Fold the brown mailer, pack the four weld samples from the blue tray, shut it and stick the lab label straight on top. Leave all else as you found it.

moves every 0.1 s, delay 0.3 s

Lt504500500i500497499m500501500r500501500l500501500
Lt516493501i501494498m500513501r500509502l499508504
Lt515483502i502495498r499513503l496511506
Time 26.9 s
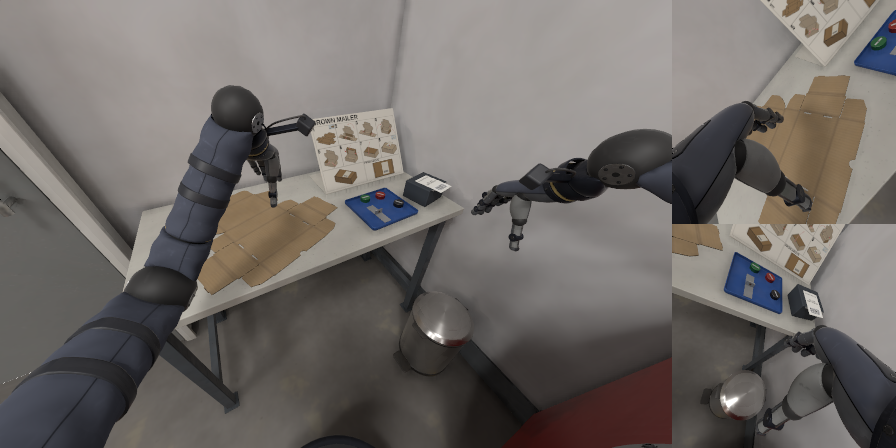C540 R586580342500600500486500599096t515488623i521606624m504606625r487607622l472604602e633533250 L462572368500600500514500401096t515512623i521394624m504394625r487393622l472396602e429581303

Lt510471503i503495497m499511501r496514502l497512505
Lt503469501i502495497m499513499r496514501l497512504
Lt501467497i501495498m500513499r498514500l498512503
Lt501468493i500494498m501513499r500513500l499512502
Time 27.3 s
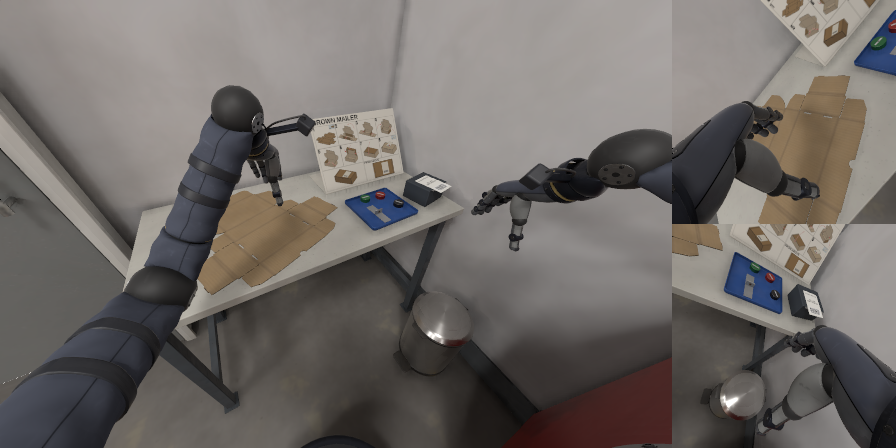C540 R586580342500600500486500599096t515488623i521606624m504606625r487607622l472604602e633533250 L462572368500600500514500401092t528505624i522391623m504404626r487401623l470402606e429581303

Lt501469489i500495497m501513497r502513499l500512502
Lt501472485i500495497m501512497r502513498l501512501
Lt500474482i501493496m501512496r502513498l503511500
Lt500477480i501491495m500512496r502512497l504511499
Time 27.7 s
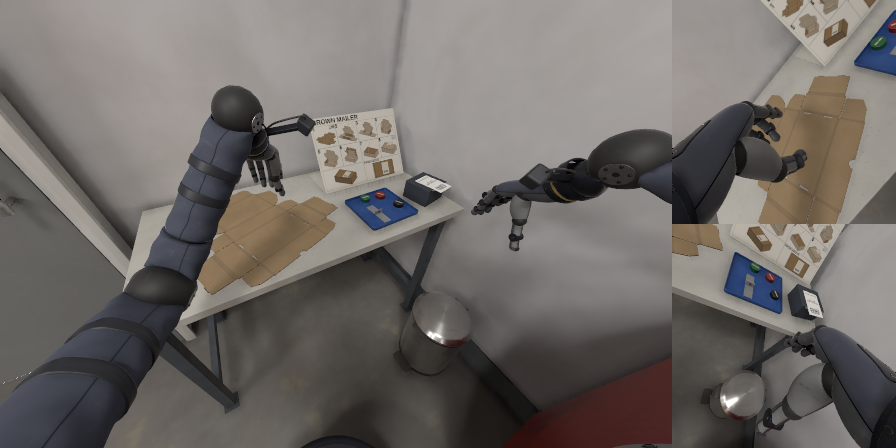C540 R586580342500600500486500599096t515488623i521606624m504606625r487607622l472604602e633533250 L462572368500600500514500401041t531460622i524386621m504421625r484421624l467420611e429581303

Lt499480479i501492495m500511495r502512496l504510499
Lt500487484i501493495m500511494r501512496l504510498
Rt504500500i500503499m500499500r500499500l500499500 Lt500493491i501494495m500510494r501511495l504510497
Rt516507501i501506498m500487502r500491502l499492504 Li501493494m500510493r501511494l504510497
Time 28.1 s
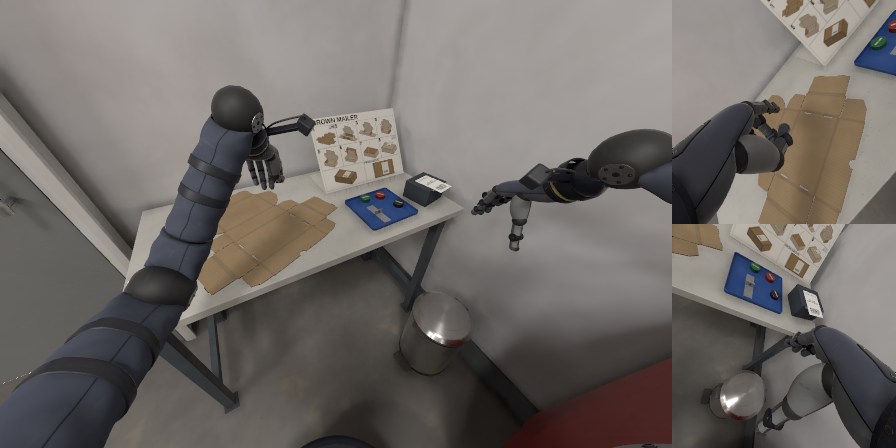C540 R586580342500600500486500599096t515488623i521606624m504606625r487607622l472604602e633533250 L462572368500600500514500401005t532427600i525377616m505437620r487437621l470435611e429581303

Rt515517502i502505497m500487501r499487503l497489506 Lt503500499i501492493m500509493r502511494l504510496
Rt510529503i503505497m499488501r496486502l497488505 Li501491492m501509493r502510493l503510496
Rt503531501i502505497m499487499r496486501l497488504 Lt504501499i501491492m501508492r501510493l504509496
Rt501533497m500487499r498486500l498488503 Lt504500499i501492492m501508492r501509492l506508495
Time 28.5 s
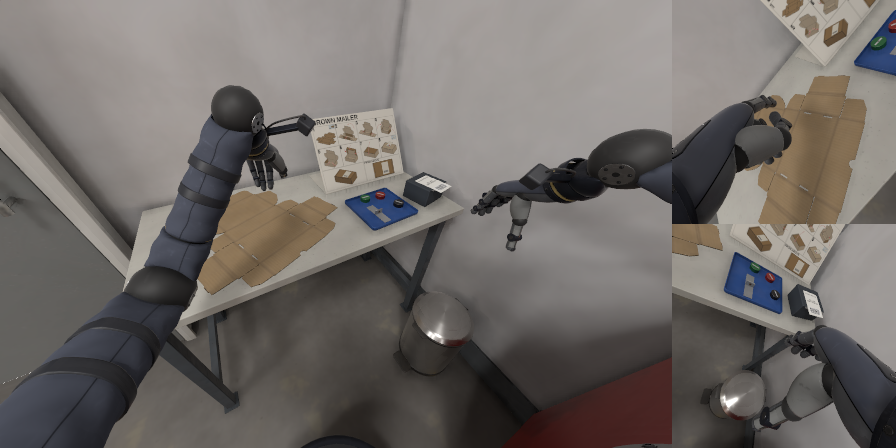C540 R586580342500600500486500599096t525492624i522609623m504599627r487601623l471600605e633533250 L462572368500600500514500401000t532417588i526369609m504450612r488452614l476447608e429581303

Rt501532493m501487499r500487500l499488502 Lt504500499m500507492r500508492l506508495
Rt501530489i500506497m501487497r502487499l499488502 Li500497495m500507491r502508491l507508494
Rt501528485m501488497r502487498l501488501 Lt503499498i500496495m500506491r501507491l507508494
Rt500526482m501488496r502487498l503489500 Lm500506491r502507491l507507494
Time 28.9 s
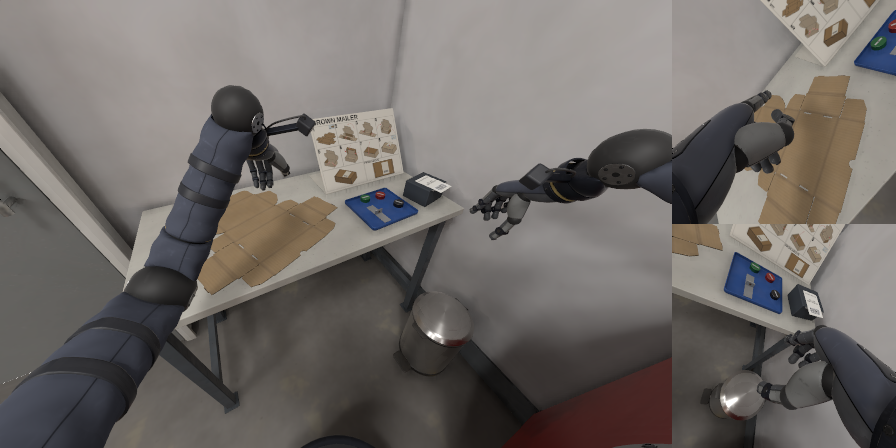C540 R586580342500600500486500599051t531530624i524610623m503582626r484583624l467584610e633533250 L462572368500600500514500401000t537418587i527357598m506461602r490465605l474457604e429581303

Rt500523480i501505497m500488495r502488497l504489499 Lt495501502m500505491r501506490l506505494
Rt500520479i501505497m500489495r502488496l504490499 Lt492500502i500500499m500504490r501504492l506503495
Rt500514484m500489494r501488495l504490498 Lt492500502m500503492r500502494l504502496
Ri500505497m500490494r501489495l504490497 Li500502502m500501494r500501495l504501497
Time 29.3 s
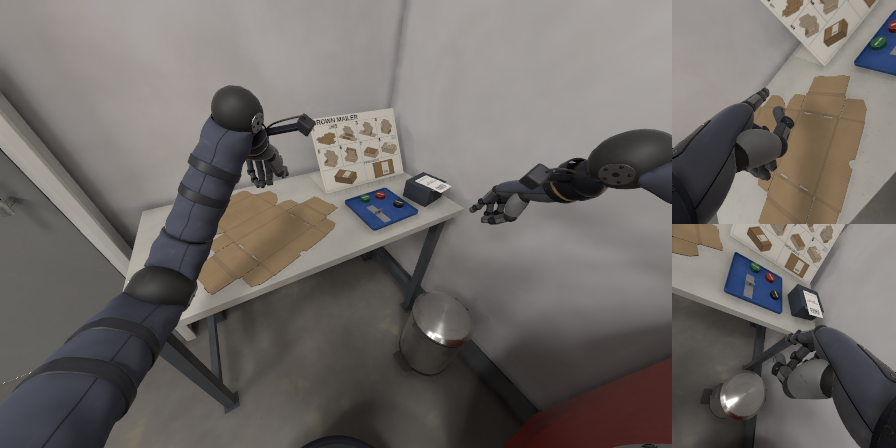C540 R586580342500600500486500599008t532566606i523612622m505567622r486566622l469568611e633533250 L462572368500600500514500401000t541417585i527354594m506469590r492474593l480467597e428581303

R500498500i500505497m500490493r501489494l504490497 L500498500t498500500i500502502m500499495r500500495l505500497
R500494500t503500498i500505497m500491493r502490494l504490496e500494500 L500494500r500500496l504500497e500494500
R500489500i501505497m501491492r502490493l503490496e500488500 L500489500i500501501m500498496r500500496l504500497e500489500
R500483500t504500499i501505497m501492492r501491493l505491496e500483500 L500484499m500498497r500500496l505500497e500484500
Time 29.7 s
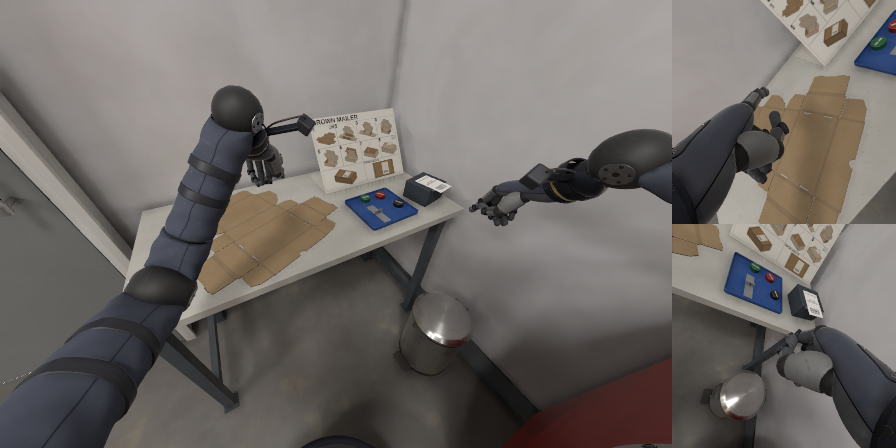C540 R586580342500600500486500599000t533583588i524613621m505553614r488551616l475555608e633533250 L462572368500600500514500401000t532417587i527355595m506472580r492477585l482470592e428581303

R500479499t504500499i501505497m502492492r501491492l506492495e500481500 L500479499m500498496r500499496l505500496e500480500
R500474499m500493491r501492492l507492495e500478500 L500474500m500498497r499499496e501475501
R499474500t503500498i500505497m500493491r501492491l507492494e500476500 L500473500m500498497r499499496l505500496e501475501
R500477500t503500498i500505497m499494491r501493491l507492494e500477500 L500477500m500498497r499499496l505500496e500478500
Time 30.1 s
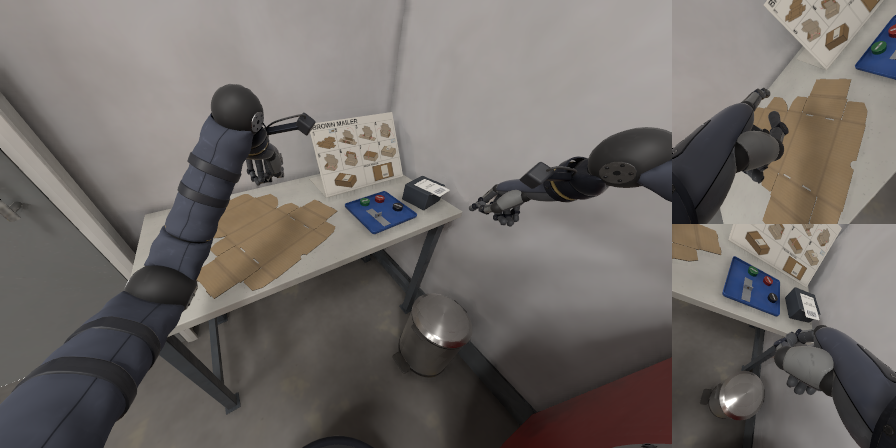C540 R586579342500600500486500599000t537583587i524614621m505541604r490539607l474545605e633534250 L462571368500600500514500401000t531417587i527357596m506469575r493476580l483471590e429582303

R500478500t503501498i500505497m500495491r501493491l508493494e500478500 L499478500m500498497r500499496l505500496e500478500
R500478500t503500499i501505497m500495491r501494491l508497495e500478500 L499479500m500498497r500499496l505500496e499478500
R500478500t495499502i501505497m500496490r501495491l506498495e500478500 L500478500m500498497r499499496l505500496e500478500
R500478500t491499503i501505497m500498492r501497493l504499496e500479500 L500479500m500498497r499499496l504500496e500479500
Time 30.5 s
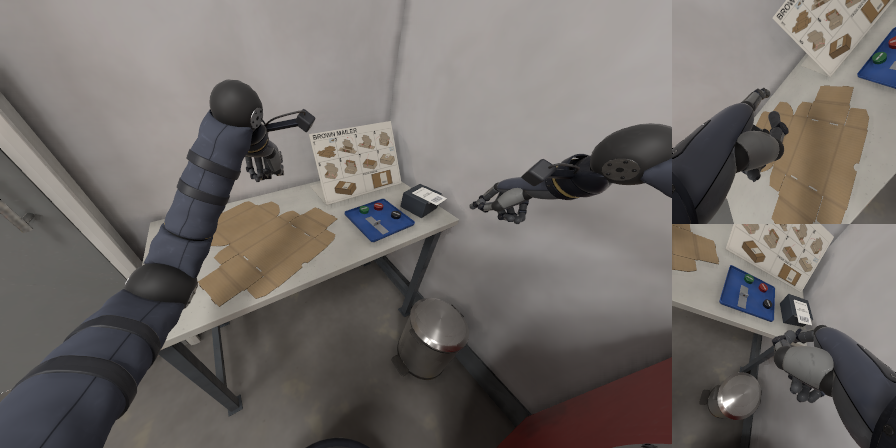C540 R586578342500600500486500599000t541584584i524615620m505533592r491528596l478534598e633534250 L462570368500600500514500401000t531417587i527357596m506467571r492474575l483471587e429581303

R500480500t491500503i500505497m500500494r500499494l504499497e500480500 L500480500m500497497r499498496l504500496e500480500
R500481500t494500501i500505497m500501496r500500495l505500496e500480500 L500480500m500497498l504500496e500480500
R499480500i500505497m500501496r500500496l505500496e500480500 L500480500m500497498r500498497l504500496e500480500
R499481499i501505497m500501496r500500496e500480500 L500481499m500498498r500498497e500481500
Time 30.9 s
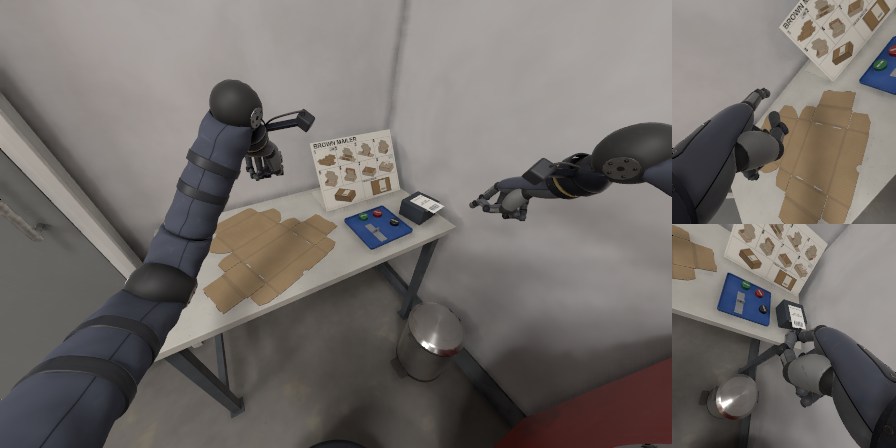C540 R586578342500600500486500599000t536583586i524617619m506529581r492523586l482530593e633533250 L462570368500600500514500401000t531417587i527357596m506464567r492472570l484472583e429581303

R500480499i501505497m500502496r500500496l505500496e500480500 L500480499r499498497l503500496e500480500
R500478500i501505497m500502497r499500496l505500496e500479500 L500479500r499498497e500479500
R500479500i500505497m500502497r499501496l505500496e500480500 L500479500r499498497l502499497e500479500
R500481500i500505496m500502497r499501496l505500496e500480500 L500480500r499498497l502499497e500480500
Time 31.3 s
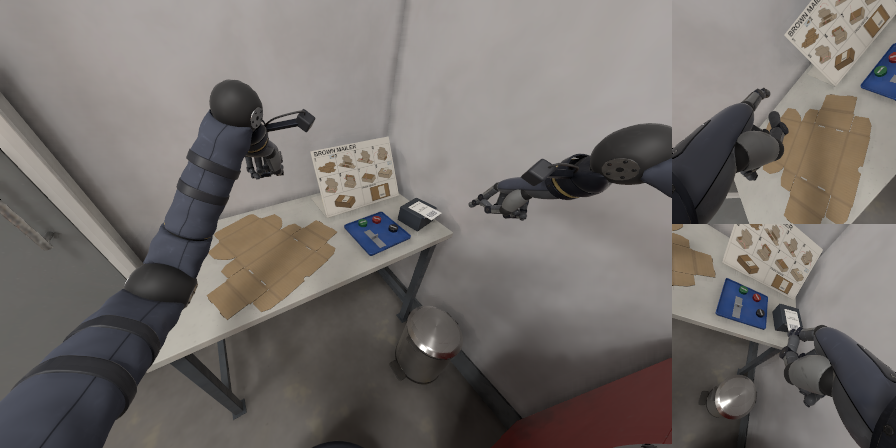C540 R586578342500600500486500599000t531583587i524620617m506530576r492524581l483530590e633533250 L462570368500600500514500401000t531417587i527357596m506460564r492469566l485472580e429581303

R500480500i500505496m500502497r500501496l505500496e500480500 L500480500r499498497l502499497e500480500
R500482500i500505496m500502497r500501496l505500496e500481500 L499482500r500497498l502500496e500482499
R500486500m500502497r500501496l505500496e501482500 L499487500r500497498e499485498
R499492500m500502497r499501496l505500496 L500492500r500497498l501500497
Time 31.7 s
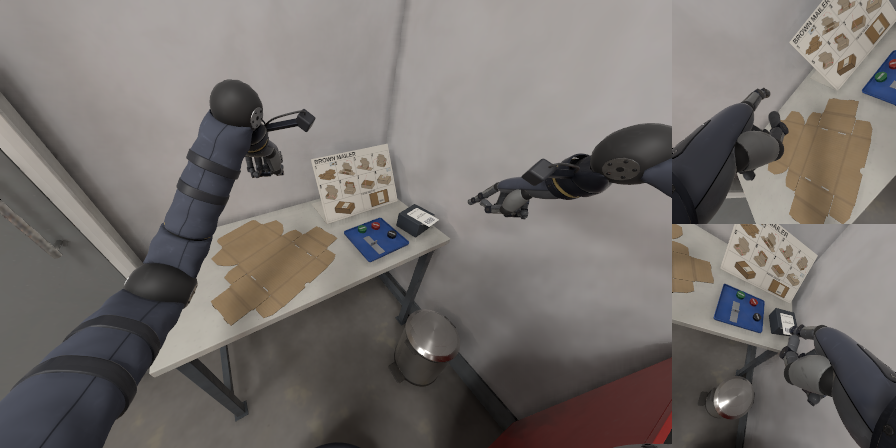C540 R586578342500600500486500599000t531583587i525625614m506533571r492525576l483529586e633533250 L462570368500600500514500401000t531417587i527357596m506460564r491467562l484472576e429581303

Ri501505496m500503497r499501496l505500496 Ll501499497
Rr499502497l504500496 Ll500499497
Ri501505496m500503498r499502497l504500496 L500499500l500499497
Ri500505496m500503498r499502497l504500496 Ll500499497
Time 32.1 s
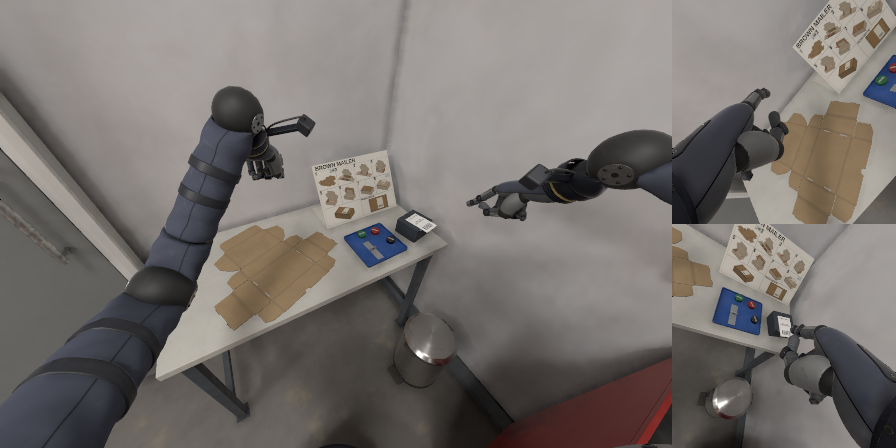C540 R586580342500600500486500599000t531583587i525627613m506536567r492527571l484528583e633533251 L462572368500600500514500401000t531417587i527357596m506460564r491463559l484472573e429581303

R500499499i500505496r499502497l503500496 Ll500500497
Ri500504496r500502497 Ll500499497 B502500498
Ri501504496r500502497l503501496 Ll500499497 B509500489
Ri501504496r500502497l502501497 Ll500499497 B519500476
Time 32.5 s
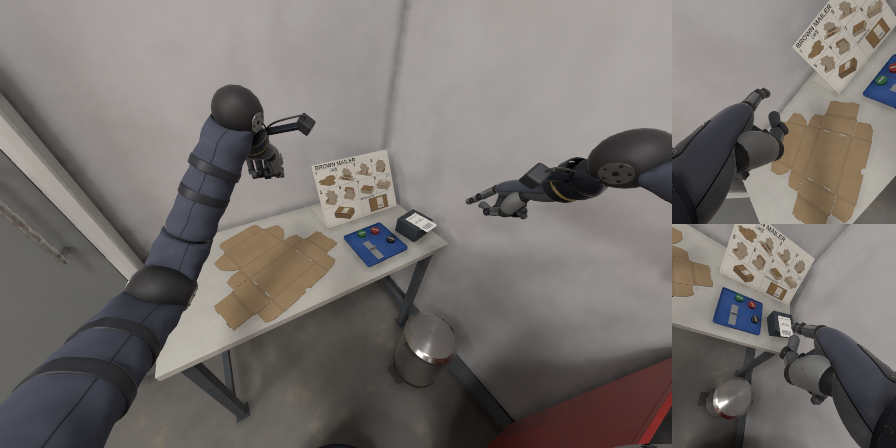C540 R586580342500600500486500599000t531583587i525631610m506540564r491530566l484528580e633533251 L462572368500600500514500401000t531417587i527357596m506460564r491462559l483471569e429581303

R501501503r499502497l502500497 Ll500499497 B531499461
R502502504r499502498l502500496 L502502505l500499497 B541498449
Ri500504496r499503498l501500496 Ll500499497 B549497439
R502501501i500504496r499503498 Ll500498497 B554497433
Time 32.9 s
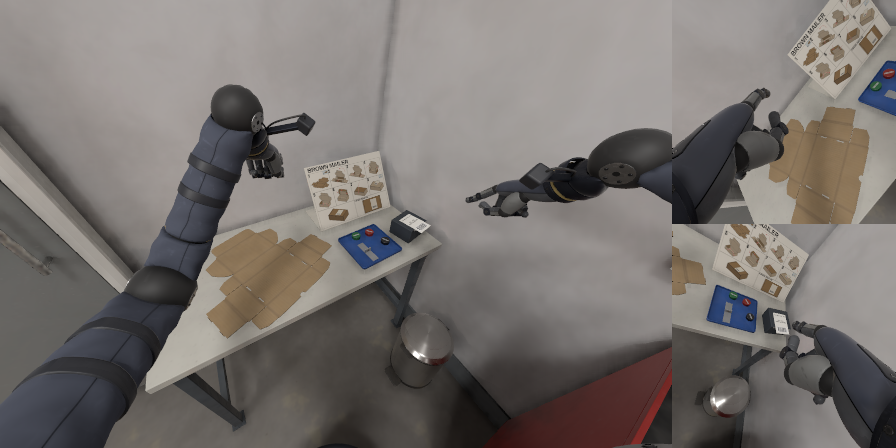C539 R586579343500600500486500599000t531583587i526634608m506540564r491533563l484528576e633533252 L462571369500600500514500401000t531417587i527357596m506460564r491462559l482470565e428581301

Ri500504496r499503498l501501497 L502500500 B558496429
R501500499i501504496l500501497 Ll500498498 B559496427
Ri501504496l500501497 Ll500498498 B558496429
Ri501504496l500501497 Ll500498497 B554497434
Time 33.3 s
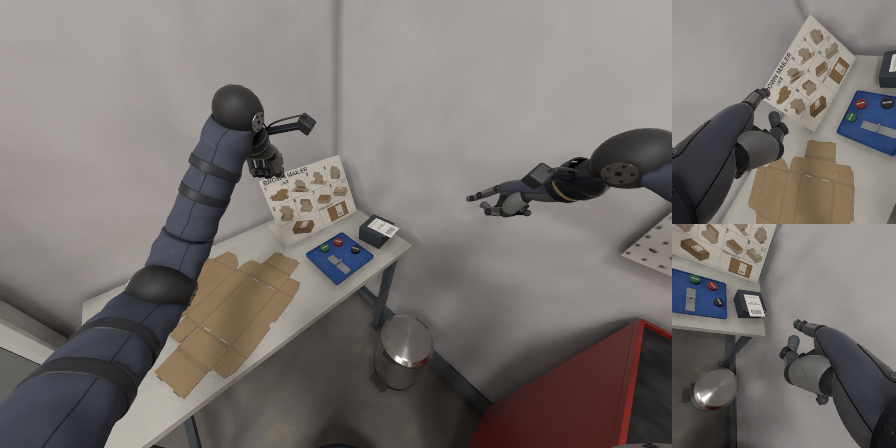C540 R586579342500600500486500599000t531583587i526636606m506540564r490537560l484528572e633533250 L463572368500600500514500401000t531417587i527357596m506460564r491462559l481469562e427581297

Ri500504496l500501497 B549497441
Ri500504496l500501497 L500498498l500498497 B540498451
Ri500504496l500501497 B530498463
R499498497i500504495l501501497 L499498496l500498498 B519499477
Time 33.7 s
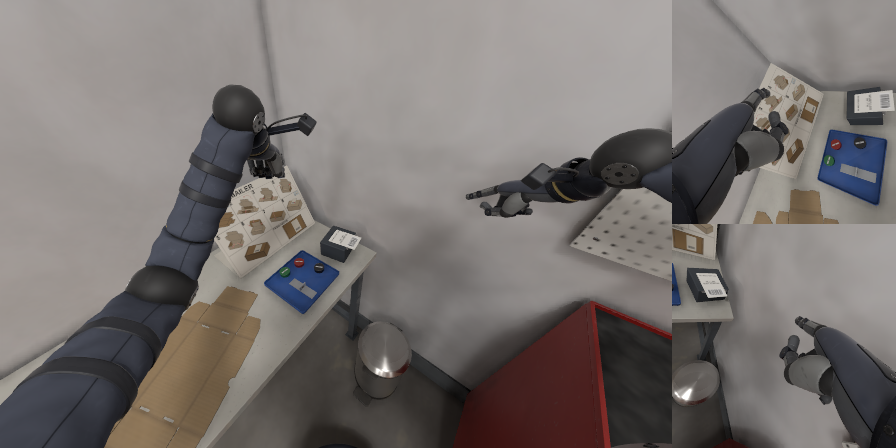C540 R586580342500600500486500599000t531583587i527640601m506540564r490538558l483529568e633533249 L463572368500600499514500401000t531417587i527357596m506460564r491462559l480466559e427581298

Rl501501497 Ll500498498
R497498498i500503496l501501497 L497498496 B501499505
Rl500502497 Ll500498499 B498499514
R499499499 Ll500499499 B496499524
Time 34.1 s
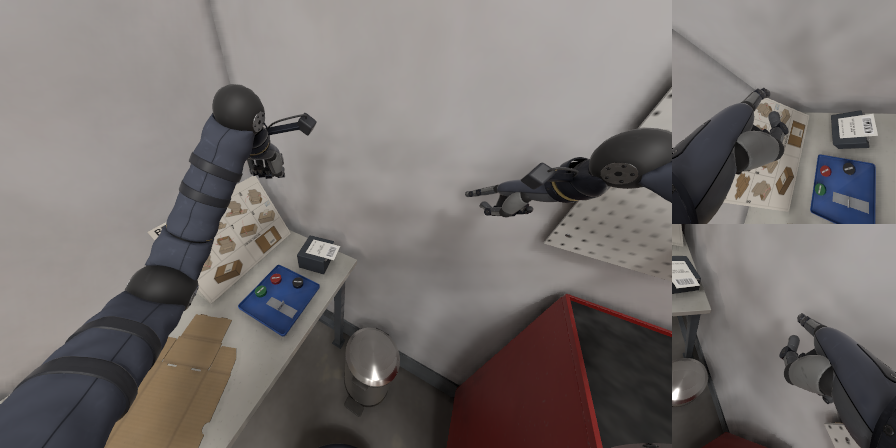C540 R586580342500600500486500599000t531583587i527644597m506540564r490538558l482530565e633533249 L463572368500600499514500401000t531417587i527357596m506460564r491462559l480464556e428581301

R499500501l500502498 L498501501 B495499535
Rl500502497 B495499544
B493499552
R498499500l500502497 L498499499 B492499559
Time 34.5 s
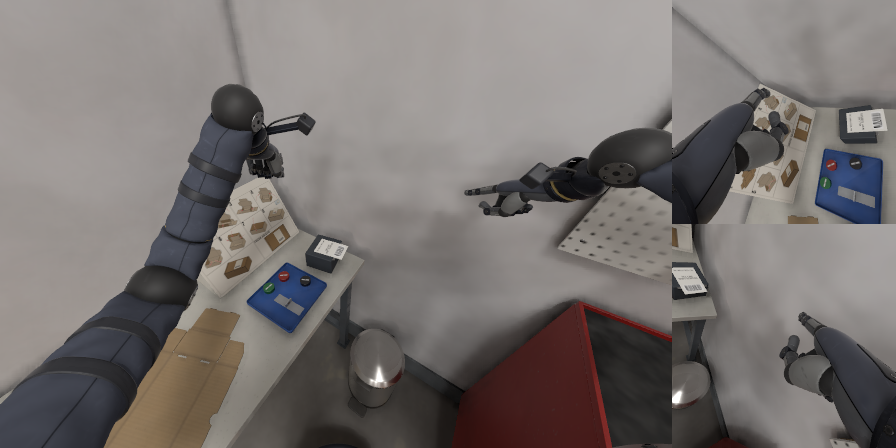C540 R586580342500600500486500599000t531583587i527645595m506540564r490538558l481532562e633533249 L462572368500600500514500401000t531417587i527357596m506460564r491462559l479462555e430581304

L498499498 B492499566
Rl500502498 B491499571
Rl500502498 B490499575
Rl500502498 B490499578
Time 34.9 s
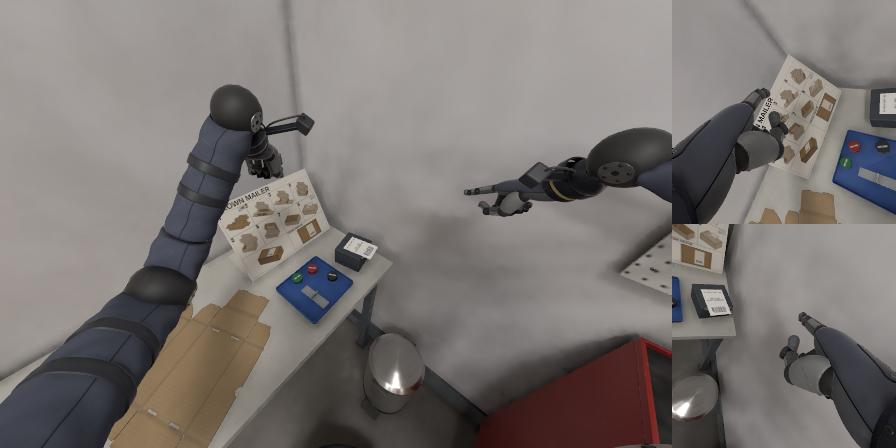C540 R585579343500600500486500599000t531583587i527645595m506540564r490538558l480534558e634533248 L462572368500600500514500401000t531417587i527357596m506460564r491462559l479462554e431581305

R499500499l500502498 B491499579
Rl500502498 B491499579
B490499577
B491499574
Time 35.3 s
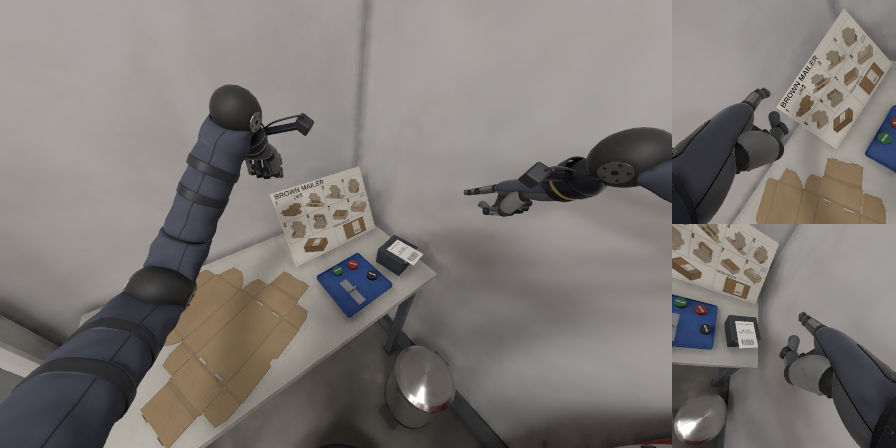C540 R585580343500600500486500599000t531583587i527645595m506540564r490538558l479536556e634533247 L462572368500600500514500401000t531417587i527357596m506460564r491462559l479462554e431581305

B492499569
B492499564
R501500500 B493499558
B494499550
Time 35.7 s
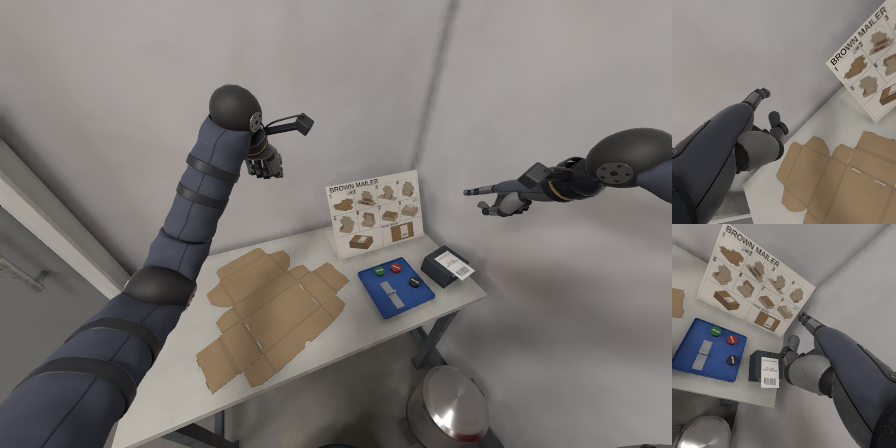C540 R585580343500600500486500599000t531583587i527645595m506540564r490538558l479538555e634533248 L462572368500600500514500401000t531417587i527357596m506460564r491462559l479462554e431581305

B495499541
L501500500 B496499531
R501500499 L502500500 B498499521
R502500499 B499499511
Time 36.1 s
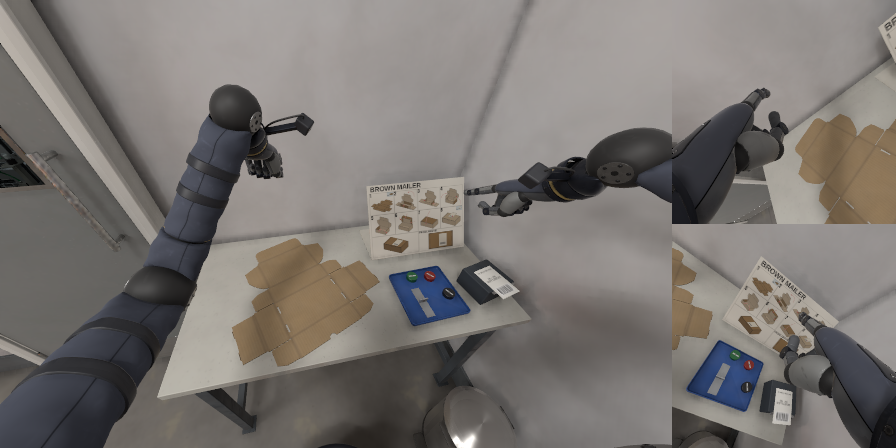C540 R585580343500600500486500599000t531583587i527645595m506540564r490538558l479538555e634533249 L462572368500600500514500401000t531417587i527357596m506460564r491462559l479462554e430581304

L502500501
hold
hold
hold
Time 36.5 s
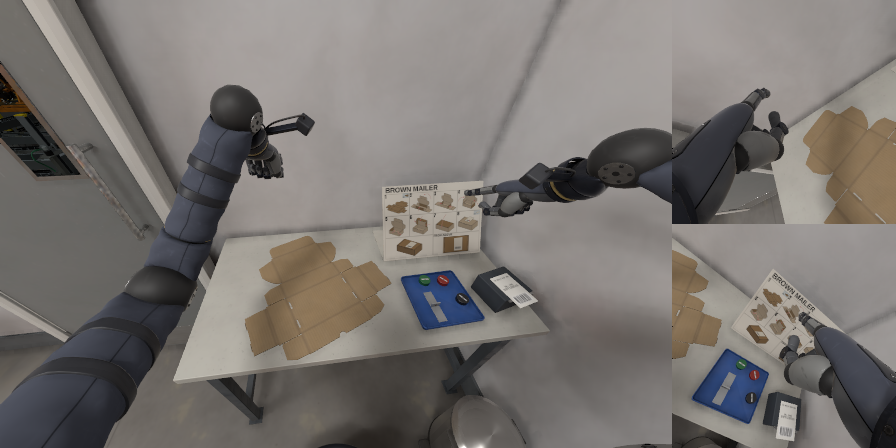C540 R586580342500600500486500599000t531583587i527645595m506540564r490538558l479538555e633533250 L462572368500600500514500401000t531417587i527357596m506460564r491462559l479462554e429581303

B500500500
Re503511502
Re506527506
Re507537509
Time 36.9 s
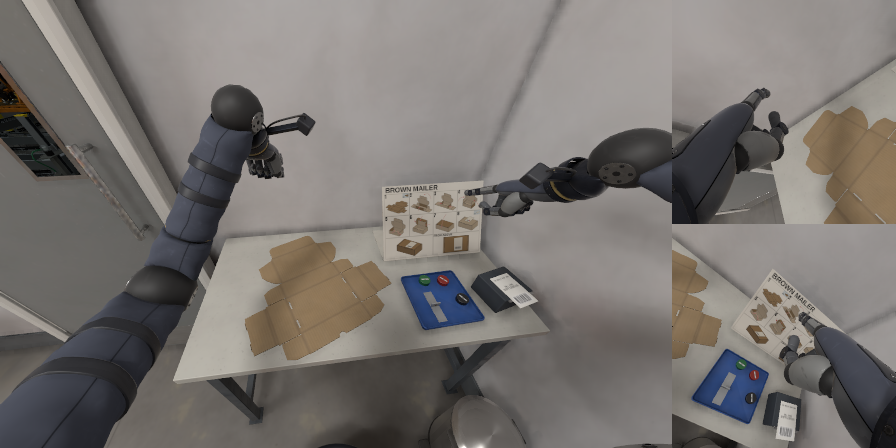C540 R586580342500600500486500599000t531583587i527645595m506540564r490538558l479538555e633533250 L462572368500600500514500401000t531417587i527357596m506460564r491462559l479462554e429581303

Re505539511
Re502533511
Re501524507
Re499512503
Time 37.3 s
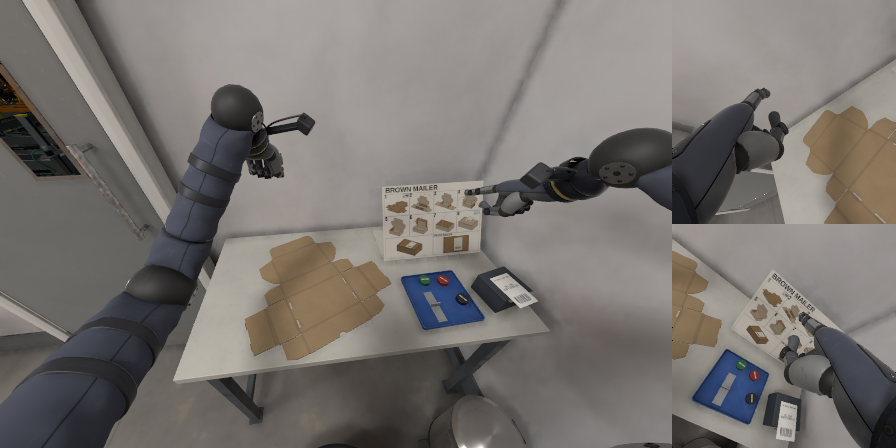C540 R586579342500600500486500599000t531583587i527645595m506540564r490538558l479538555e635543253 L462572368500600500514500401000t531417587i527357596m506460564r491462559l479462554e429581303

Re499505501
hold
hold
hold
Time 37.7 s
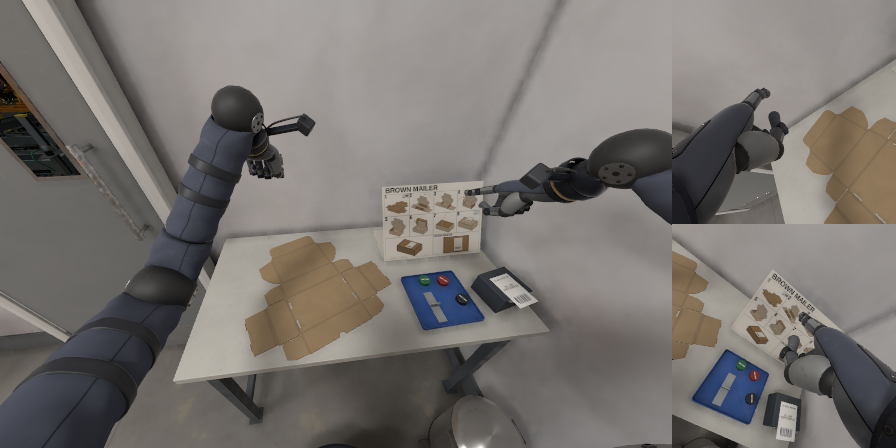C540 R586580342500600500486500599000t531583587i527645595m506540564r490538558l479538555e636554256 L462572368500600500514500401000t531417587i527357596m506460564r491462559l479462554e429581303

R500500500
R502501502
R505504506501501501500
R508507511502501503500
R510510515502502504500e499522504
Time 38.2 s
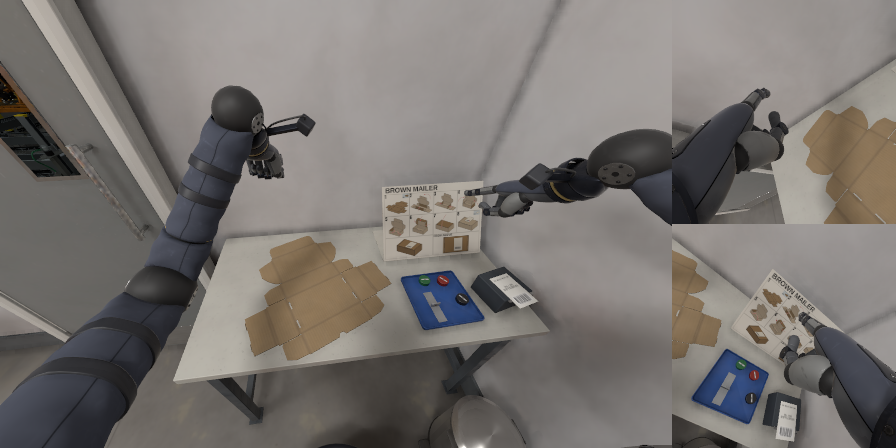C540 R586580342500600500486500599000t531583587i527645595m506540564r490538558l479538555e636554256 L462572368500600500514500401000t531417587i527357596m506460564r491462559l479462554e429581303

R513514519502502504500e497524507
R513519522502502505500e495532509
R512525525502502505500e491538514
R510531527501502504500e488541515
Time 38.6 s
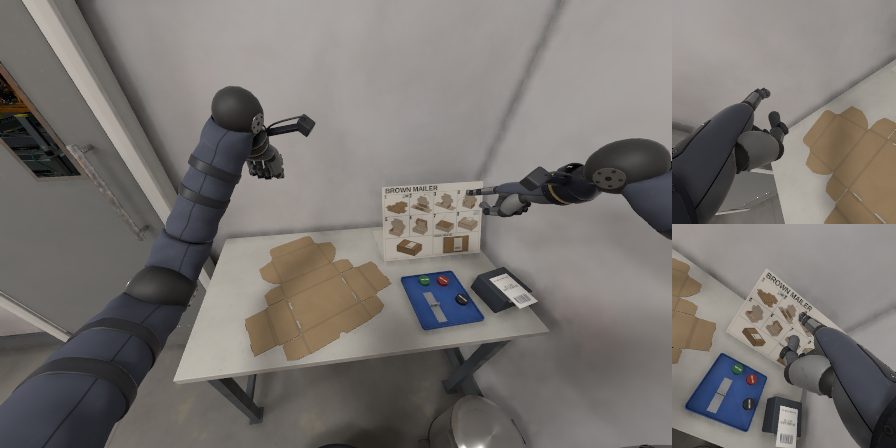C540 R589583347496600502488498599000t531583587i527645595m506540564r490538558l479538555e635561257 L462572368500600500514500401000t531417587i527357596m506460564r491462559l479462554e429581303

R506538529501501504500e484542518
R499544531500500504500e479543521
R491549531499499503500e473543524
R481552531498497502500e468541526
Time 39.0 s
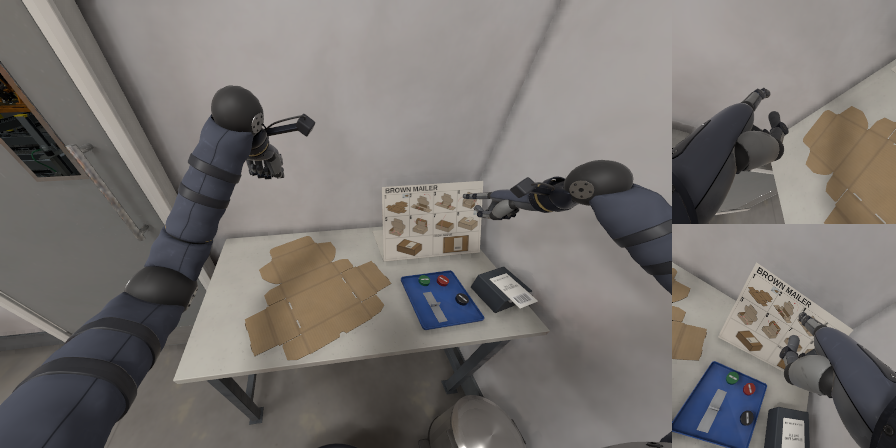C540 R594595359488599504491495599000t531583587i527645595m506540564r490538558l479538555e632576263 L462572368500600500514500401000t531417587i527357596m506460564r491462559l479462554e429581303

R470554530498495501500e463538528
R460554529498493499500e458535529
R451551527497492498500e455530530
R442547523497490497500e452525529
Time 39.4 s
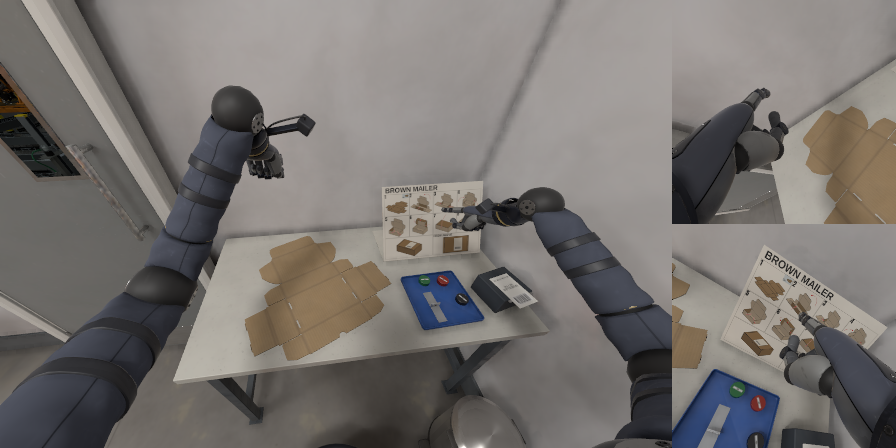C540 R588617372483599501488497599000t531583587i527645595m506540564r490538558l479538555e620594273 L462572368500600500514500401000t531417587i527357596m506460564r491462559l479462554e428581303

R437541520498488496500e451519527
R434535516499487495500e451514525
R434528512499487495500e452510522
R436522508500487494500e455506519
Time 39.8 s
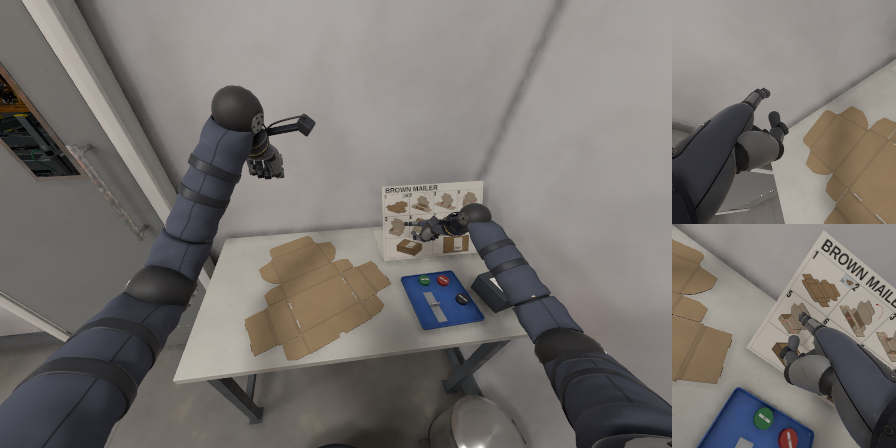C540 R570636382485599494477502597000t531583587i527645595m506540564r490538558l479538555e601607286 L462572368500600500514500401000t531417587i527357596m506460564r491462559l479462554e429581302

R440517505501488494500e459502516
R447512503501489494500e463500513
R455508501501490495500e468499510
R463505500501491496500e475498508
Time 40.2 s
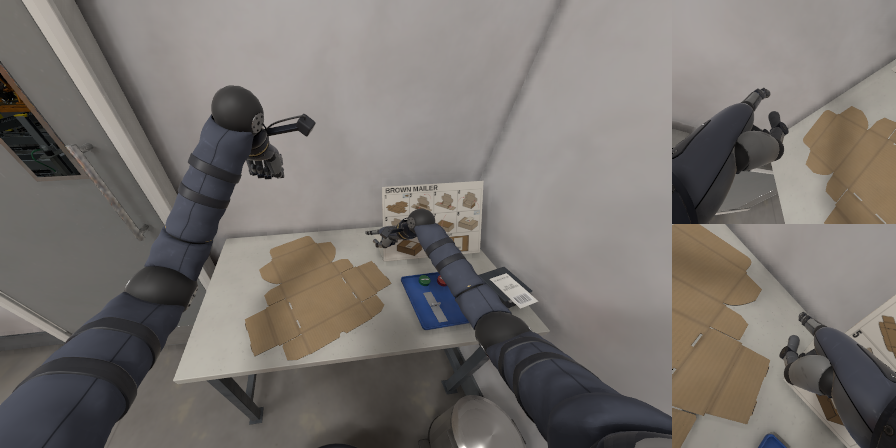C540 R542649388495599490458507591000t531583587i527645595m506540564r490538558l479538555e580612297 L462572368500600500514500401000t531417587i527357596m506460564r491462559l479462554e429581302

R473503499501493497500e481498505
R483501500501496498500e488499503
R492501500
hold
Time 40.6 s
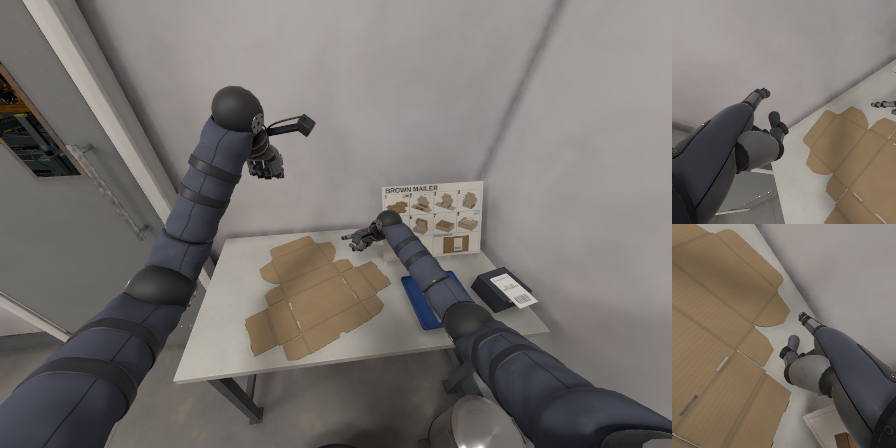C540 R520654389505599491444510582000t531583587i527645595m506540564r490538558l479538555e566611302 L462572368500600500514500401000t531417587i527357596m506460564r491462559l479462554e429581302

R500500499
hold
hold
R501504500 L488521495499507500500e472510490
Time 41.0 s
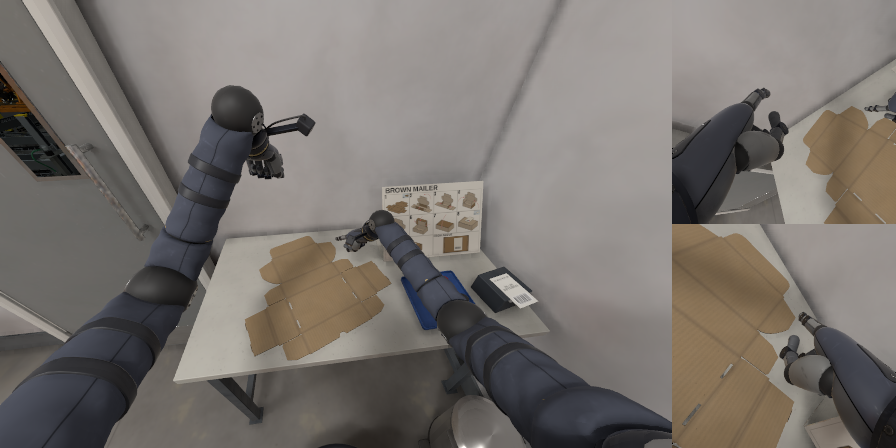C540 R517654389506599492442511581000t531583587i527645595m506540564r490538558l479538555e562611303 L462572368500600500514500401000t531417587i527357596m506460564r491462559l479462554e429581303

R501508500 L476543490499514501500e452522479
R499509500 L469552488498517500500e453531471
R498508500500499500500 L469551489498517500500
R500509499 L471551490498517500500
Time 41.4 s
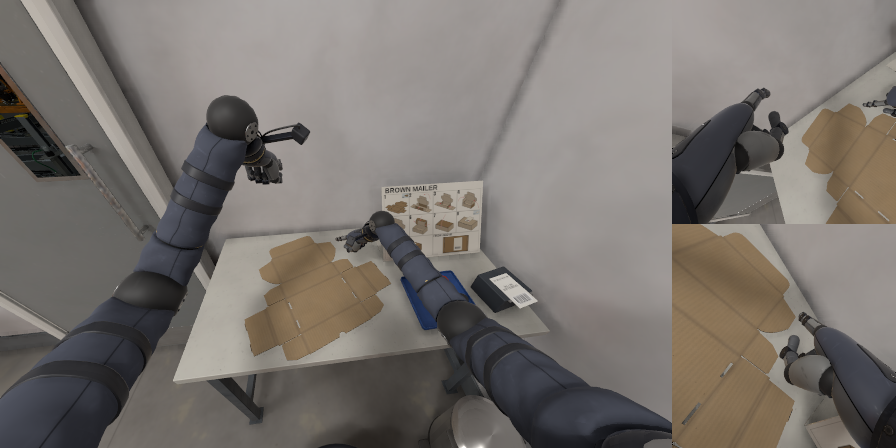C540 R517655389506599492443510581000t531583587i527645595m506540564r490538558l479538555e562611302 L459578367499600499507499400000t531417587i527357596m506460564r491462559l479462554e423582301

R502510499 L474551491498517500500
R502510500 L474550493498517500500
R500509500 L472550493498517501500e483521471
R499509500 L472550494498517501500e487520473
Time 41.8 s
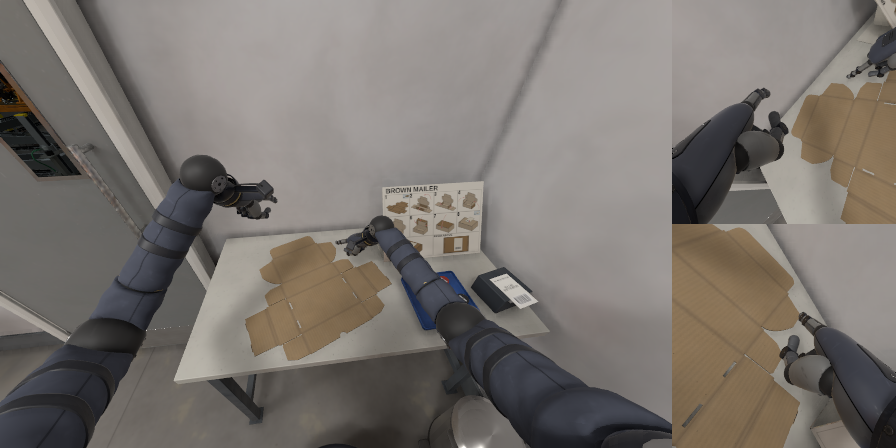C540 R518660388506599491442511581000t531583587i527645595m506540564r490538558l479538555e562611302 L447601362498600497481497402000t531417587i527357596m506460564r491462559l479462554e407596288

R500509500 L474551495498517500500
R500509500 L475550496499517500500
R500509500 L475550496499516501500
R500510500 L475551497498516501500
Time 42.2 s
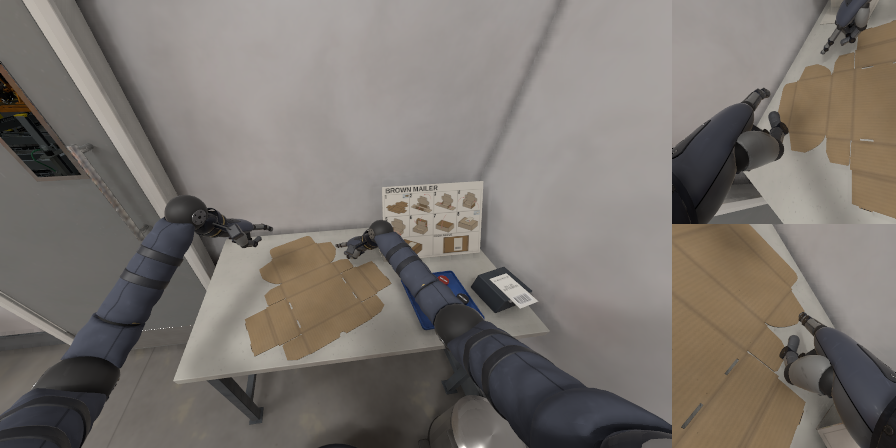C540 R518664389506599491442511581000t531583587i527645595m506540564r490538558l479538555e561612301 L435622360496600495457493410000t531417587i527357596m506460564r491462559l479462554e400605276

R500509500 L477551498498516501500
R501509500 L481551499499514501500
R501509500 L485552499500511500500
R500510500 L491553499500507500500
